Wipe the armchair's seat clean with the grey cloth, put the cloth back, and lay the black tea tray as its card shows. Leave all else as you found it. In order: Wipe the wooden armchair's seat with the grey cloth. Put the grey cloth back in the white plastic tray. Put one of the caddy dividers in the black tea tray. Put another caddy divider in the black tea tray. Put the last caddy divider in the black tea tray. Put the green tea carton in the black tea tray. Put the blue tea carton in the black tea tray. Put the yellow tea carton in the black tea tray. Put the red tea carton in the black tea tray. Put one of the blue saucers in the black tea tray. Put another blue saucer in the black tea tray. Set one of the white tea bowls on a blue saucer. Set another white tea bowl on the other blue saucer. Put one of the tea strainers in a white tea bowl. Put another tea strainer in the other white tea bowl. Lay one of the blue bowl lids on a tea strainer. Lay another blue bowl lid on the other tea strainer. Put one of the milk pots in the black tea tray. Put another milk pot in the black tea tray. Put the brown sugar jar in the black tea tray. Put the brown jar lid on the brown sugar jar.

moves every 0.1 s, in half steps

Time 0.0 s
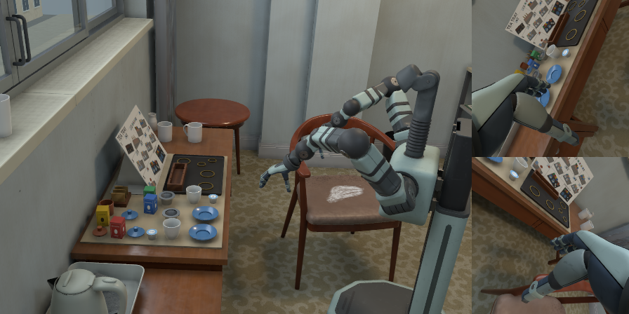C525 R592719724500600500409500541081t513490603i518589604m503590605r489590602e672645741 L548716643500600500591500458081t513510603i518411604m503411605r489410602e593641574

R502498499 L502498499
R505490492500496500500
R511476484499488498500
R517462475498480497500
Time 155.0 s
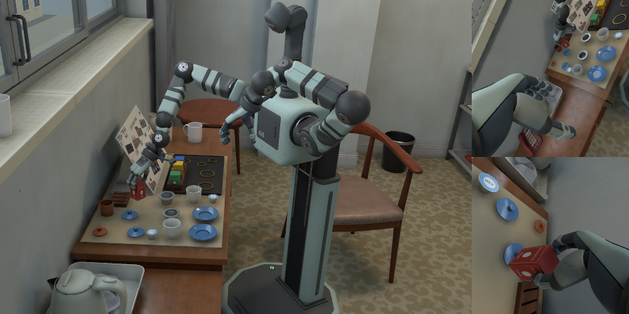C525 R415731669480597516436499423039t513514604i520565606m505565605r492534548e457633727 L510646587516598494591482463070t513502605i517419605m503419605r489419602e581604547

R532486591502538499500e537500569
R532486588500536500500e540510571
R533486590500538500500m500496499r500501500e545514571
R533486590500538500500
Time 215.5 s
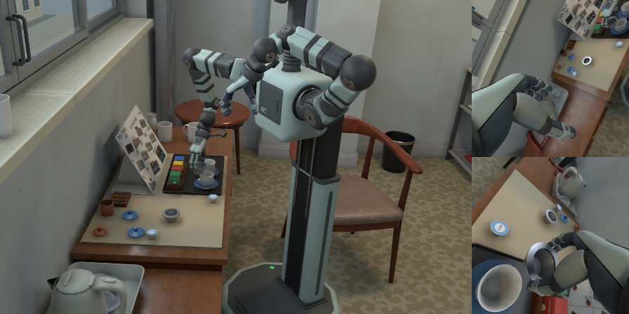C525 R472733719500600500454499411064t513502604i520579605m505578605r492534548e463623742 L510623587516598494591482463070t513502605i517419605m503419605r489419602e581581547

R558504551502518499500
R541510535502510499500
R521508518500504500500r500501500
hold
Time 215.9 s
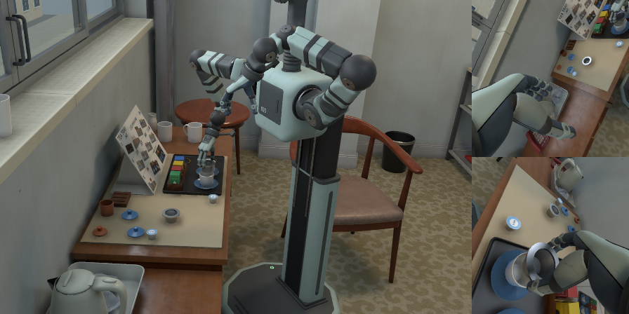C525 R479734726500600500448500414064t513502604i520579605m505578605r492535547e469627750 L510623587516598494591482463070t513502605i517419605m503419605r489419602e581581547

hold
hold
hold
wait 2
R502498496
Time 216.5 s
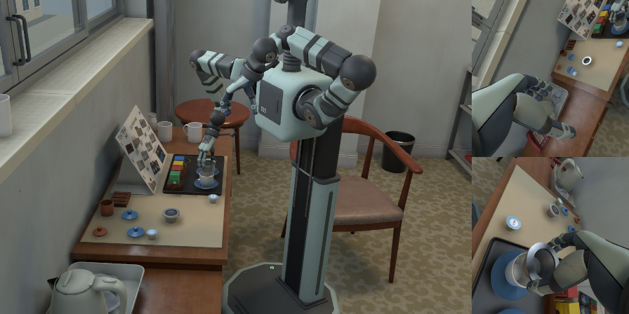C525 R479734726500600500448500414064t513502604i520579605m505578605r492536547e469627750 L510623587516598494591482463070t513502605i517419605m503419605r489419602e581581547

hold
R502500499
hold
hold
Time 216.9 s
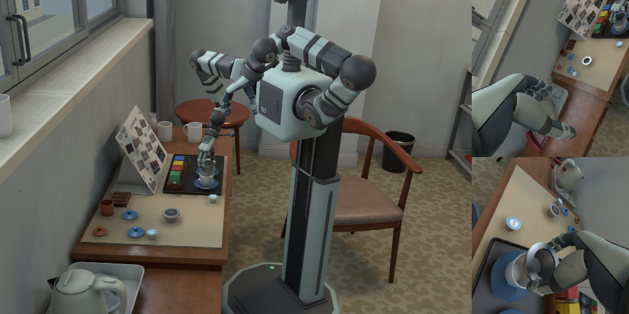C525 R479735726500600500448500414064t513502604i520579605m505578605r492536547e469627750 L510623587516598494591482463070t513502605i517419605m503419605r489419602e581581547

R501504502499500503500
R500510504498500504500
R502524503
R503534501
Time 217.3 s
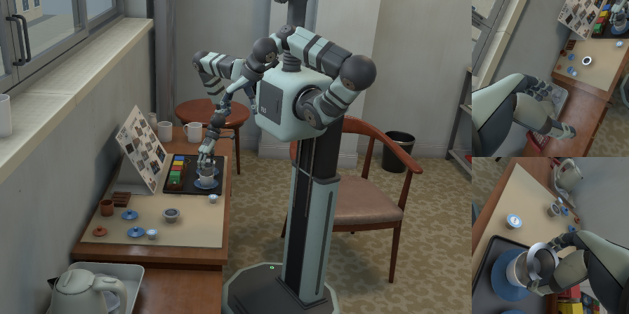C525 R479738726499600499448498414064t513502604i520579605m505578605r492536547e472629752 L510623587516598494591482463070t513502605i517419605m503419605r489419602e581581547

R502536499e544520536
R502534499e550516537
R502530496e553516535
R504524500e550516530
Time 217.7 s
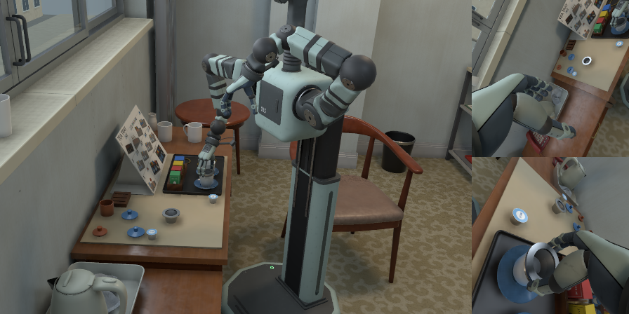C525 R479745726498600499448498414064t513502604i520579605m505578605r492536547e482633760 L510623587516598494591482463070t513502605i517419605m503419605r489419602e581581547

R501512502e531508519
R500504500e510504505
Re500502500
hold
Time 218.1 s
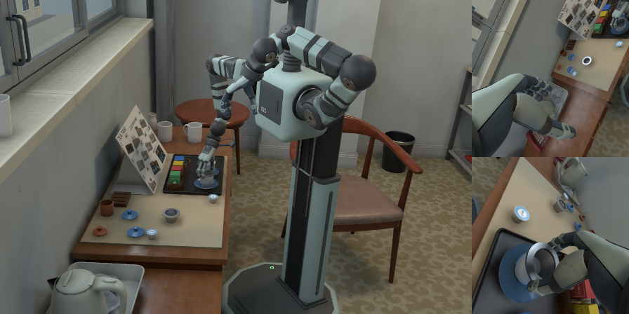C525 R479747726498600499448499414064t512502604i520579605m505578605r492536547e486634763 L509623587516598494591482463070t513502605i517419605m503419605r489419602e581581547

Rt500506500m500496500
Rt500502500i500499500m500499500
Rt500499500i500501500m500501500
hold
Rt500499500i500501500m500501500
Ri500501500m500501500
Rt500497500i500503500m500503500
Rt500493500i500506500m500506500r500499502
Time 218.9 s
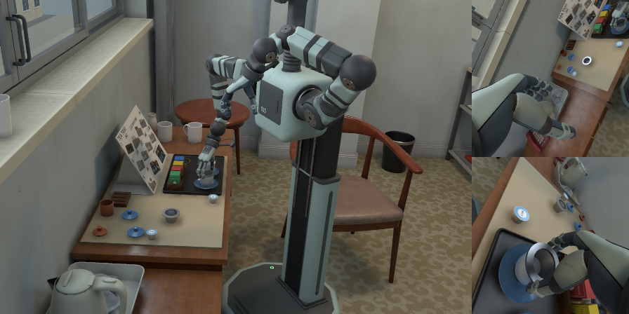C525 R479747726498600499448498414069t512500604i520581605m505580605r492536547e486633763 L510623587516598494591482463070t513502605i517419605m503419605r489419602e581581547

Rm500506500r500499504
Rm500504500r500498505
Rr500499505
Rr500499504
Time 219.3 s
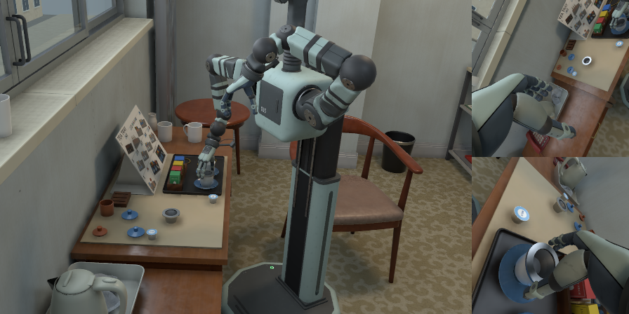C525 R479747726498600499448498414080t512493604i520586605m505586605r492534552e486634763 L510623587516598494591482463070t513502605i517419605m503419605r489419602e581581547

R502496499r500500503
R502486499e464496477
R503474501e445490466
R502470499e450488465
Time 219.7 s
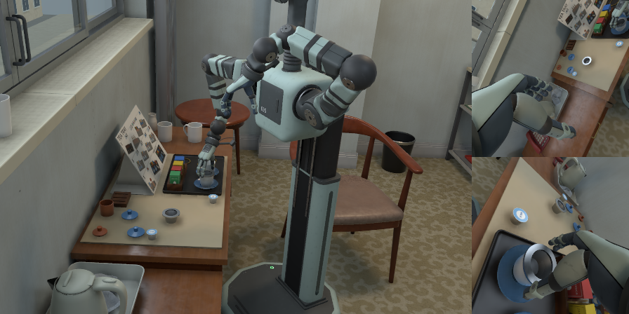C525 R479744726499600499448498414081t512493604i520586605m505586605r492534555e480632759 L510623587516598493591482463070t513502605i517419605m503419605r489419602e581581547

R500470500e465488475
R503482501e481492486
Re495498496
R503498501
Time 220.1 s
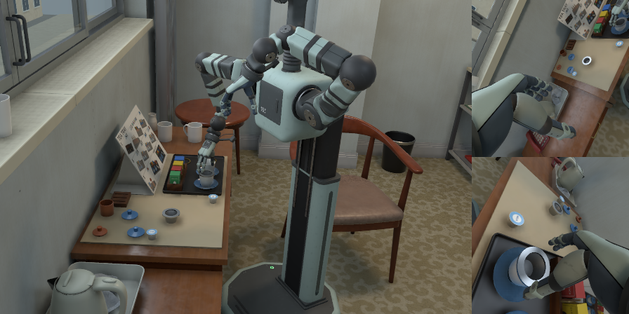C525 R479740726498600499448498414081t512493604i520586605m505586605r492534555e475630755 L510623587516598494591482463070t513502605i517419605m503419605r489419602e581581547

hold
R500498496501502502500
R491498478501506502500
R481500455500514500500
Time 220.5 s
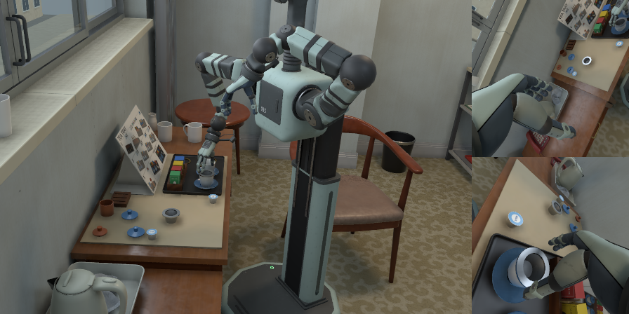C525 R478740725498600499447498415081t512493604i520586605m505586605r492534555e475630755 L510623587516598494591482463070t513502605i517419605m503419605r489419602e581581547

R471502431500524500500
R464504416500532500500e511516507
R462504413500534500500e493524493
R462504417500536500500e466536465
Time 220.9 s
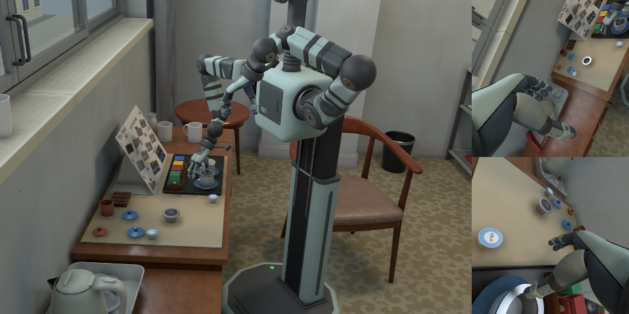C525 R472741711498600500433498426081t512493604i520586605m505586605r492534555e476634755 L510623587516598494591482463070t513502605i517419605m503419605r489419602e581581547

R463506419500538500500
R464508421500538500500
R465510423500538500500
R467512426500538500500
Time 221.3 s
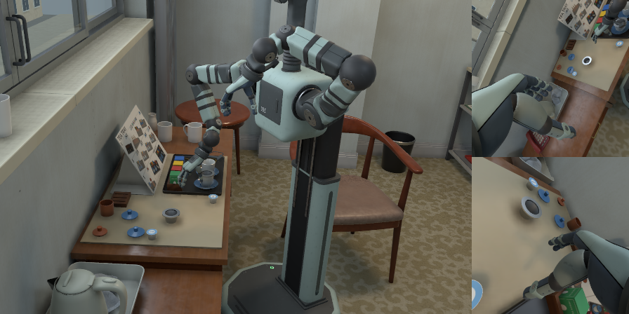C525 R463743692499600500414499450081t512493604i520586605m505586605r492534555e465641742 L509623587516598494591482463070t513502605i517419605m503419605r489419602e581581547

R467512426500538500500
R467512426500536500500e474522443
R468512430500534500500e487528461
R471512435500532500500e502544473
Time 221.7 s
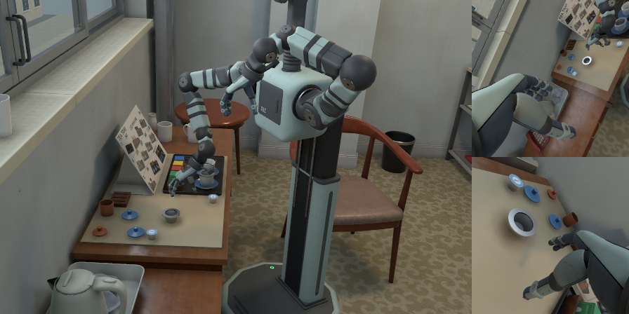C525 R457746676500600500403500474081t512493604i520586605m505586605r492534555e459647730 L510623587516598494591482463070t513502605i517419605m503419605r489419602e581581547

R469512437501530502500e507556470
R467512433500528500500e509566454
R466512431500526500500e509568440
R472510440500522500500e511560443
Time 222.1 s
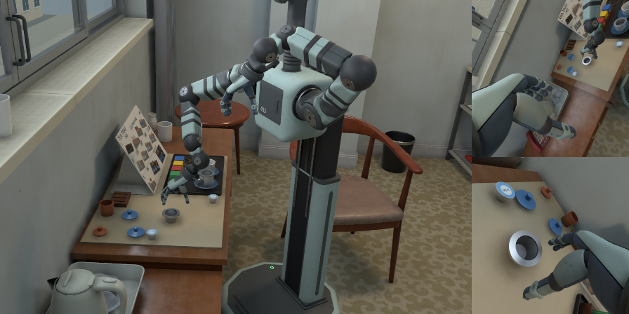C525 R451749664500600500400500492081t512493604i520586605m505586605r492534555e461660721 L510623587516598494591482463070t513502605i517419605m503419605r489419602e581581547

R479508452500516500500
R489504471500510500500
hold
R500498500
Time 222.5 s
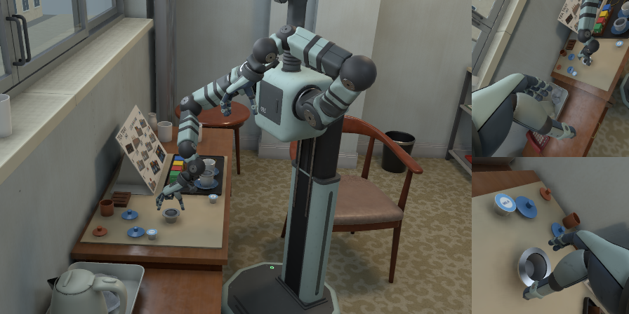C525 R447750656500600500400500503081t512493604i520586605m505586605r492534555e463666715 L510623587516598494591482463070t513502605i517419605m503419605r489419602e581581547

hold
hold
hold
hold
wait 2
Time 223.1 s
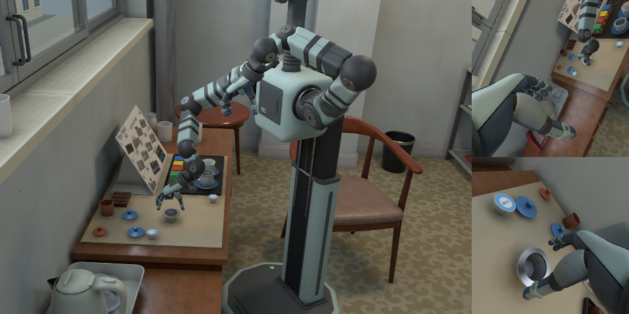C525 R447750656500600500400500502081t512493604i520586605m505586605r492534555e463666715 L510623587516598494591482463070t513502605i517419605m503419605r489419602e581581547

R500512504
R500524504498500501500
R499528503
R501524502
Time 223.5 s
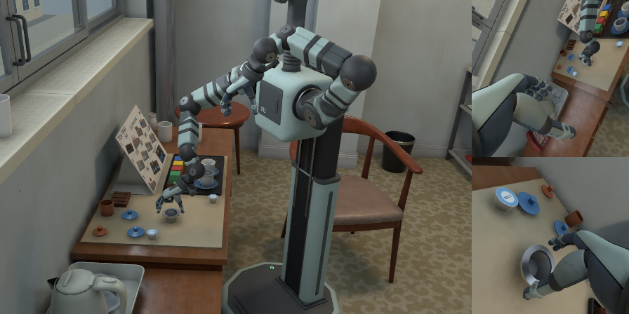C525 R447755656500600500400500502081t512493604i520586605m505586605r492534555e462665713 L510623587516598494591482463070t513502605i517419605m503419605r489419602e581581547

R503516501
hold
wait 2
Rt500505500i499496500m500496500
Rt500509500i499493500m500493500
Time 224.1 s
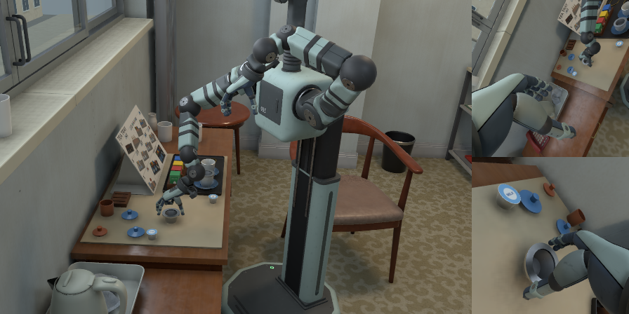C525 R447757656500600499400500502079t512494604i520585605m505585605r492534555e462665712 L510623587516598494591482463070t513502605i517419605m503419605r489419602e581581547

Rt500506500i500490500m500490500
Rt500505500i500495500m500495500
Rt500505500i500495500m500495500
Rt500506501i500499500m500499500
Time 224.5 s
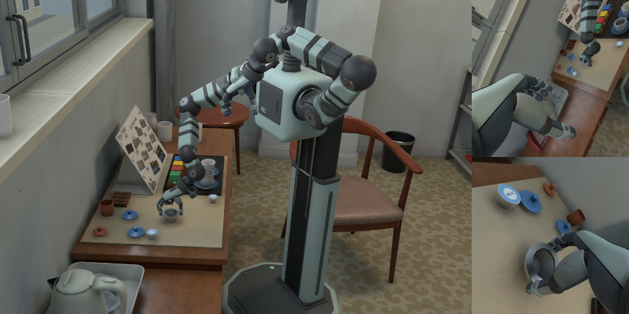C525 R447757656500600499400500502065t512500604i520578605m505578605r492534555e462665712 L510623587516598494591482463070t513502605i517419605m503419605r489419602e581581547

Rt501510501i500497501m500497500r500500498
Rt501511501m500497500
R502488503i500495500m500496500r500500497
R503470508i499495500
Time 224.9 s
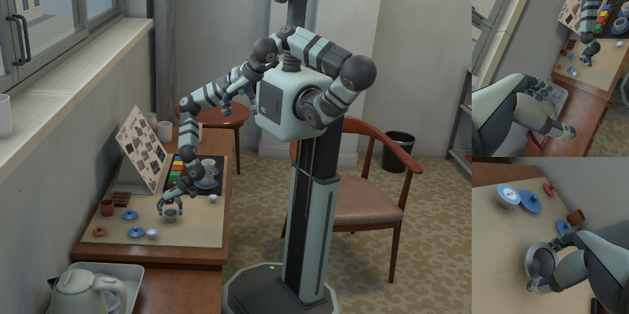C525 R447756656500600499400500502064t513502605i520578606m505578605r492534553e462665713 L510623587516598494591482463070t513502605i517419605m503419605r489419602e581581547

R506460529500496500500t500509500m500495500r500500498
R512460561500488500500r500500498
R520462584500482500500e491426579
R524466591499478498500r500500498e502420589
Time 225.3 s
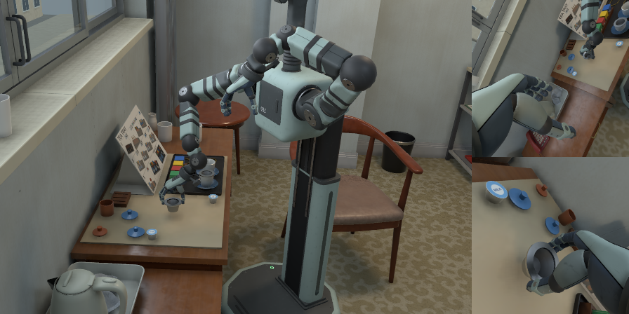C525 R449748667500600500400500495063t513502605i520578605m505578605r492534551e460656724 L510623587516598494591482463070t513502605i517419605m503419605r489419602e581581547

R525468593501476497500e512424582
R525468593500474500500r500500498e522434576
R527468592500472500500e538442583
R530466597500468500500e564452597
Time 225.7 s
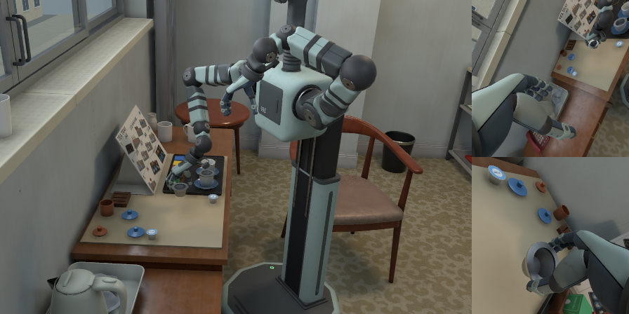C525 R454741686501600500403501476063t513502604i520578605m505578605r492534549e465642742 L510623587516598494591482463070t513502605i517419605m503419605r489419602e581581547

R532468600500466500500r500501499e597456612
R535470601498464501500
R537472600498464501500e663464608
R541474599498466501500
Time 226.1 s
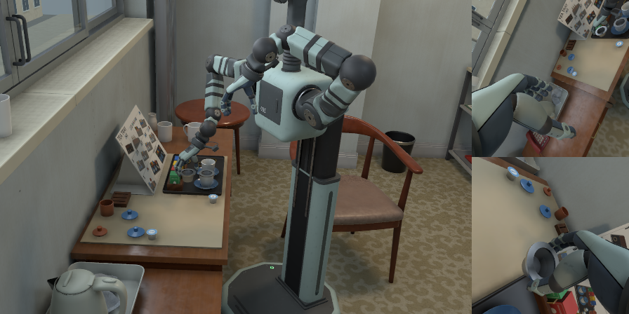C525 R460735707500600499412500453063t513502604i520578605m505578605r492535548e491633765 L510623587516598494591482463070t513502605i517419605m503419605r489419602e581581547

R541478602500470500500r500501499
R541482602500472500500
R541486602500474500500
R543492603500480500500
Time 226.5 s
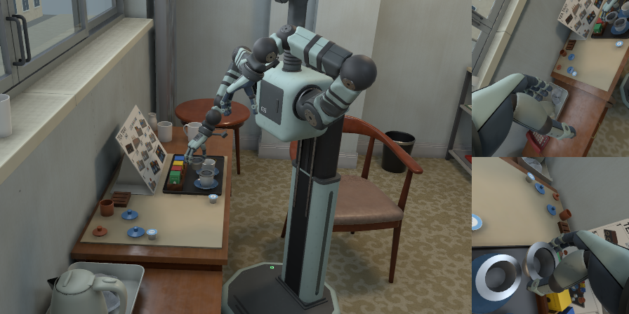C525 R468731729500600500424500435063t513502604i520578605m505578605r492536547e515625773 L510623587516598494591482463070t513502605i517419605m503419605r489419602e581581547

R542500601500488500500
R543508598500494500500
R542512592
R534514573
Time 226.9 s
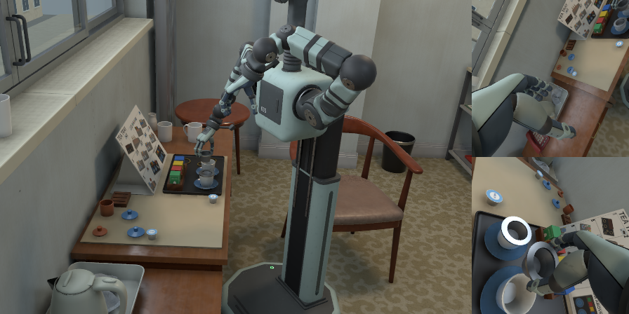C525 R477732750500600500428500431063t513502604i520578605m505578605r492536547e522621773 L510623587516598494591482463070t513502605i517419605m503419605r489419602e581581547

R522514550
R510510524
R505504508
hold
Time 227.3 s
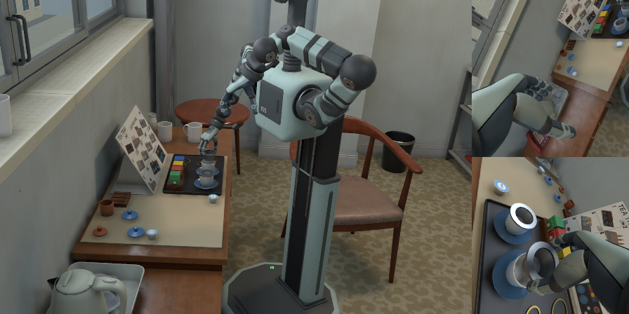C525 R479735757500600500428500431063t513502604i520578605m505578605r492536547e523622773 L510623587516598493591482463070t513502605i517419605m503419605r489419602e581581547

Rt499509501m501496500
hold
hold
R501498497
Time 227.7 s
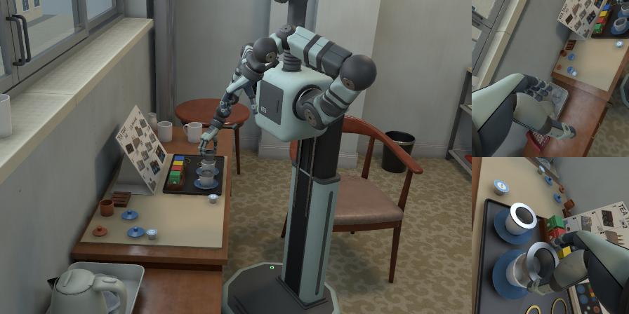C525 R479735757500600500428500431063t512502605i520578605m506578605r492536547e523622773 L510623587516598494591482463070t513502605i517419605m503419605r489419602e581581547

hold
hold
hold
R501504502
R499510506498498501500
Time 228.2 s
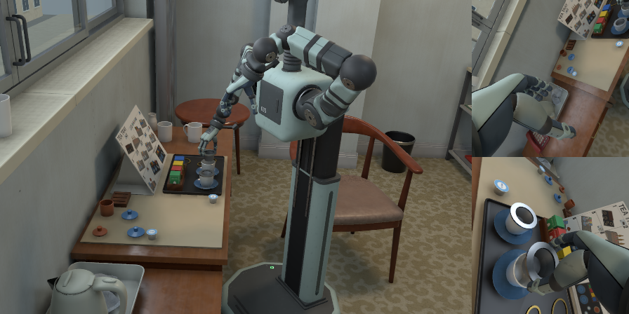C525 R479735757500600500428500431063t512502605i520578605m506578605r492536547e523623773 L510623587516598494591482463070t513502605i517419605m503419605r489419602e581581547

R498522504
R500534500e497536499 Le500500500
R502538499t501509500m500495500e497536499
R502534499
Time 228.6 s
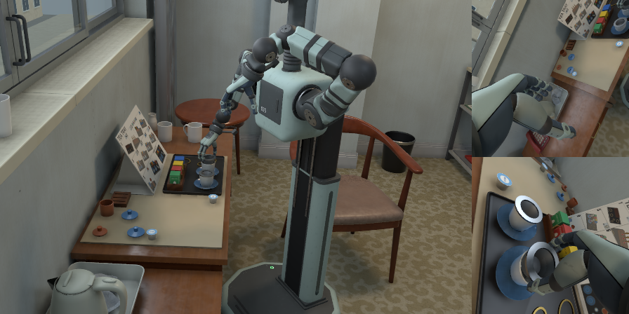C525 R479742757499600499428499430063t512502605i520578605m506578605r492536547e522629773 L510623587516598493591482463070t513502605i517419605m503419605r489419602e581581547

R500528500501500502500
R502524499
R502514499
hold
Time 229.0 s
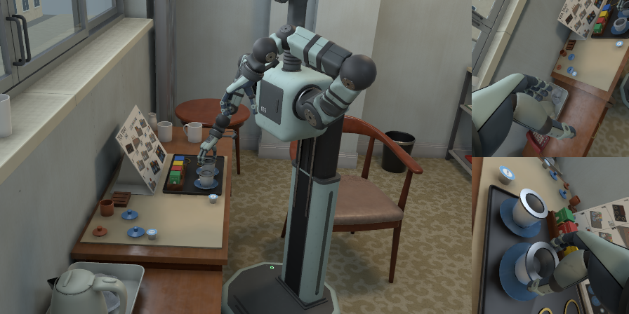C525 R479747757499600499428499430063t512502605i520578605m505578605r492536547e521634773 L510623587516598494591482463070t513502605i517419605m503419605r489419602e581581547

hold
hold
Rt501505500i500497500m500498500
Rt500501500i500500501m500499500
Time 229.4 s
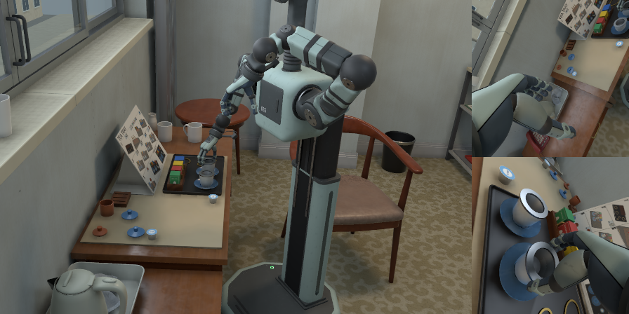C525 R479746757499600499428499430064t512501605i520578605m505578605r492536547e521634773 L510623587516598494591482463070t513502605i517419605m503419605r489419602e581581547

Rt500499500i500501500m500501500
Ri500501500m500501500
Rt500499500i500501499m500501500
Rt500499500i500502500m500502500
Rt500495500i500505500m500505500
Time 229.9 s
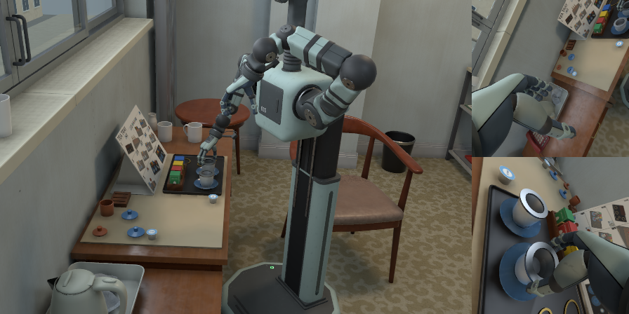C525 R479746757499600499428499430068t512499604i520580605m505580605r492536547e521634773 L510623587516598494591482463070t513502605i517419605m503419605r489419602e581581547

Rt500494500i500506500m500506500r500499504
Rr500498505
Rr500498507
hold
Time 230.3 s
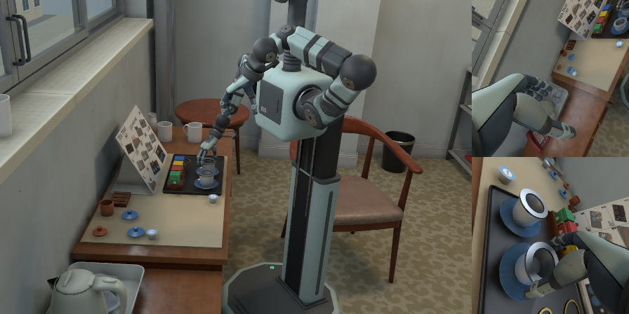C525 R479746757499600499428499431079t512494604i520586605m505585605r492534552e521634773 L510623587516598494591482463070t513502605i517419605m503419605r489419602e581581547

Rr500500503
R503492501r500500502
R503480501
R503470501
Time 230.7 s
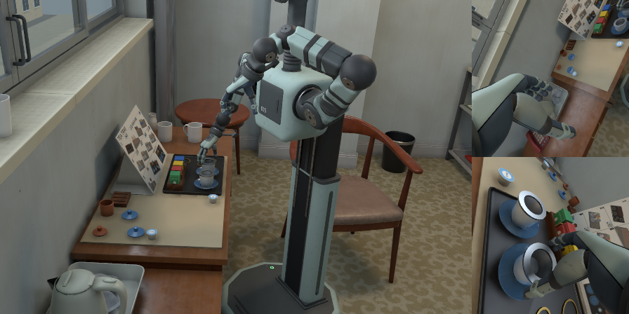C525 R479744758499600499428499430080t512493604i520586605m505585605r492533555e521632773 L510623587516598493591482463070t513502605i517419605m503419605r489419602e581581547

R502468499
R502476499
hold
hold
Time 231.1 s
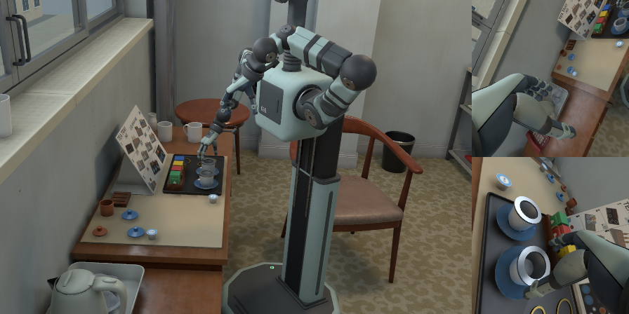C525 R479740757499600499428499430080t512493604i520586605m505585605r492533555e521628773 L510623587516598494591482463070t513502605i517419605m503419605r489419602e581581547

hold
R487496482t500504500i500495500m500497500
R471494462t500507500i500492500m500493500
R454494439500502500500t500510500i500489500m500490500
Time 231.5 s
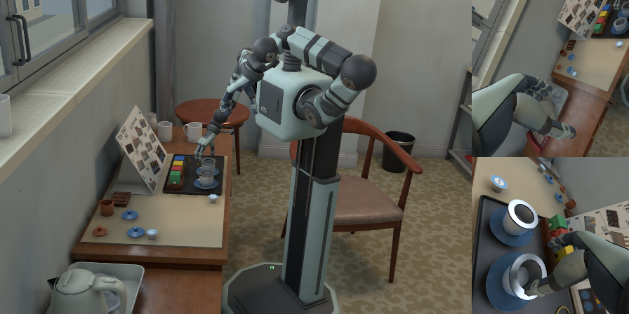C525 R475740752499600499428499431069t512498605i520579605m505581605r492533555e519628773 L510623587516598493591482463070t513502605i517419605m503419605r489419602e581581547

R443496425500506500500t500511500i500489500m500489500e470512498
R438496416500510500500t500511500i500489500m500489500e467516497
R437496415500512500500t500511500i500489500m500489500e458522493
R437498415500514500500t500511500i500489500m500489500e446524489
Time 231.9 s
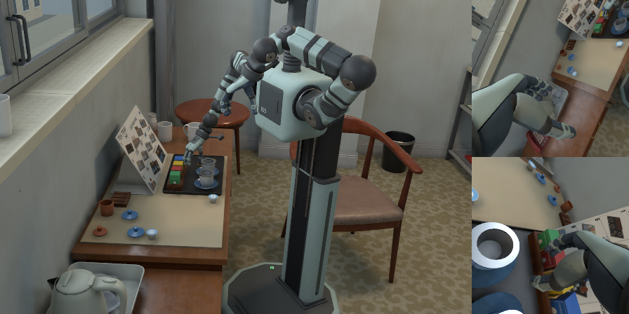C525 R462739735499600499423499436043t512511605i520566605m505568605r492533555e512631772 L510623587516598494591482463070t513502605i517419605m503419605r489419602e581581547

R435502416500516500500t500505500i500495500m500495500e433526483
R435504416500516500500t500503500i500496500m500495500e410518474
R435504416502518499500t500503500
R436506417502518499500i500498500
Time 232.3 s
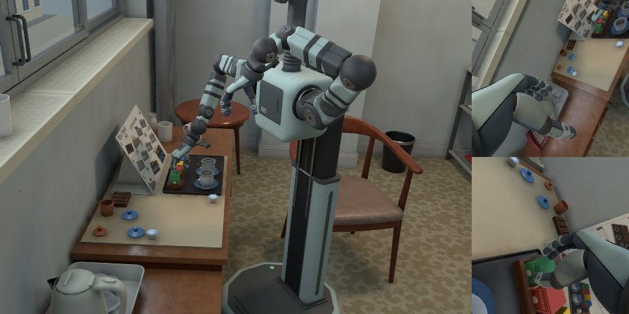C525 R448740717500600500416500446033t512516605i520561605m505562605r492533555e494634766 L510623587516598494591482463070t513502605i517419605m503419605r489419602e581581547

R435506420501520502500t500501500i500499500
R434508418501520502500t500501500m500499500
R438512416500518500500
R437512415500518500500
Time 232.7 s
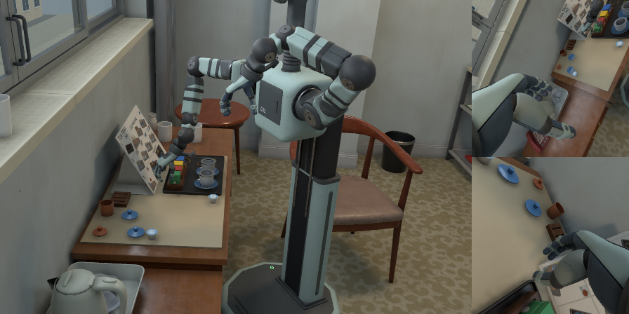C525 R435743700500600500409500458031t512517605i520560605m505561605r492533555e467633747 L509623587516598494591482463070t513502605i517419605m503419605r489419602e581581547

R437514415500518500500
R437514415501518502500e449522412
R436516417501516502500
R437518419500516500500
